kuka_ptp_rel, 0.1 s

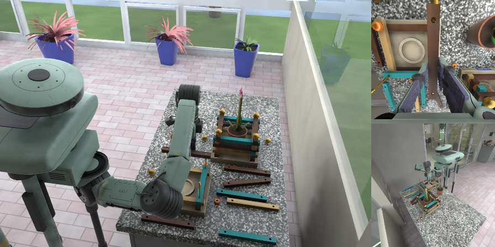R joints 32 111 -55 109 -56 113 -88, 544 175 156, 0 0 -100, 2 100 0, 19. Torso joints 610. Base. Camera 688 -748 967, -14 80 -59, 99 17 0

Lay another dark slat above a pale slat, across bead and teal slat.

PTP_REL {A1 0.75, A2 -0.09, A3 -1.03, A4 1.36, A5 -0.26, A6 -1.50, A7 -0.15}
GRIP(0.3)
